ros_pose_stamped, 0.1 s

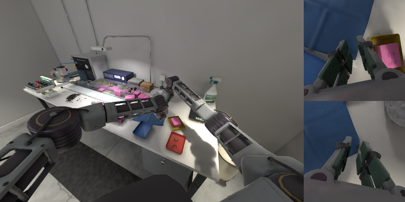R 762 -380 838, 29 4 -96, 29 -96 5, 21. L 597 -271 839, 43 -27 -86, 0 -95 30, 21. Camera 99 -26 1352, 78 -27 -56, -33 -95 0
right_pose: {position: {x: 0.7616, y: -0.3799, z: 0.8383}, orientation: {x: 0.978, y: 0.149, z: 0.149, w: 0.003}}
right_gripper: {position: 0.0211}
left_pose: {position: {x: 0.5966, y: -0.2713, z: 0.8385}, orientation: {x: 0.964, y: 0.032, z: 0.219, w: 0.149}}
left_gripper: {position: 0.0209}

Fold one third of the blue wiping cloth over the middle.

right_pose: {position: {x: 0.7589, y: -0.3806, z: 0.8369}, orientation: {x: 0.985, y: 0.077, z: 0.156, w: 0.018}}
left_pose: {position: {x: 0.5955, y: -0.2735, z: 0.8388}, orientation: {x: 0.962, y: -0.032, z: 0.233, w: 0.139}}
